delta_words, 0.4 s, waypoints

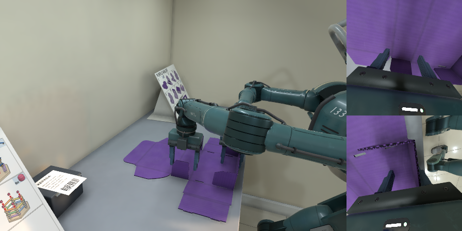R 249 467 772, -3 100 1, 94 4 -33, 55. L 59 441 705, 0 100 -1, 94 -1 -33, 75. Base. Camera 480, 2 35 94, 100 -5 0

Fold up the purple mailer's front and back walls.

R down 16 tipnear 1 tipright 2 open 1 L left 14 down 1 near 33 tipaway 0 B500500500
